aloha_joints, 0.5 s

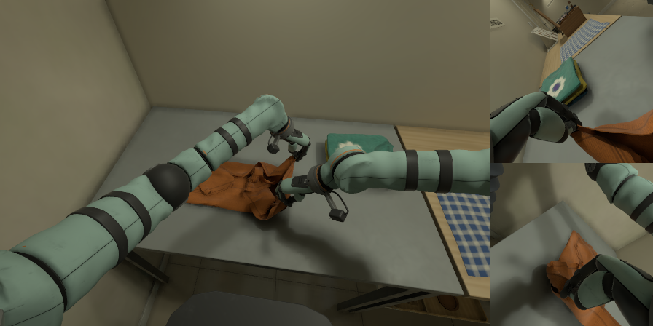R joints 78 54 -91 113 84 -36 12, 406 -57 85, 0 0 -100, 24 97 0, 0, tips 11 45 99, 17 33 99, 4 50 107. L joints 63 5 -33 54 80 -79 -12, 562 -76 88, -1 0 -100, -30 95 0, 0, tips 12 -47 99, 19 -45 105, 4 -41 104. Torso joints 274. Base. Head 8 46. Camera 121 10 596, 62 10 -78, 14 -99 -1
[1.107, 0.092, -0.580, 0.950, 1.391, -1.387, -0.205, 0.00, 0.012, -0.047, 0.099, 0.019, -0.045, 0.105, 0.004, -0.041, 0.104, 1.364, 0.948, -1.597, 1.975, 1.465, -0.629, 0.211, 0.00, 0.011, 0.045, 0.099, 0.017, 0.033, 0.099, 0.004, 0.050, 0.107, 0.274, 0.000, 0.000, 0.000, 0.139, 0.803]

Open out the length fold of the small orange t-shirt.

[1.105, -0.001, -0.595, 0.762, 1.319, -1.212, -0.352, 0.00, 0.017, -0.068, 0.084, 0.015, -0.022, 0.092, 0.004, -0.032, 0.098, 1.262, 0.949, -1.619, 1.917, 1.409, -0.556, 0.112, 0.00, 0.017, 0.065, 0.085, 0.016, 0.024, 0.094, 0.004, 0.033, 0.098, 0.274, 0.000, 0.000, 0.000, 0.138, 0.803]
